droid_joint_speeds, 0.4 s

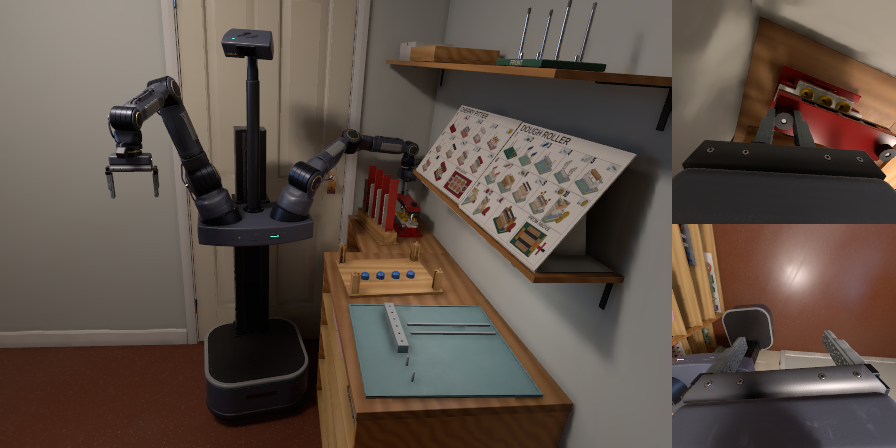R joints -11 1 -29 93 -19 81 -16, 362 -398 350, 0 0 -100, 0 -100 0, 110. L joints -45 -55 -105 45 -56 84 6, -130 766 165, 0 0 -100, 100 9 0, 24. Torso joints 574. Base. Camera 1693 -185 772, -88 29 -37, 29 96 7

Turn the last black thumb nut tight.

[0.00, 0.00, 0.00, 0.00, 0.00, 0.00, 0.00, 0.00, 0.00, -0.03, 0.07, -0.01, -0.07, 0.02, -0.72, 0.87, 0.000, 0.000, 0.000, 0.000]
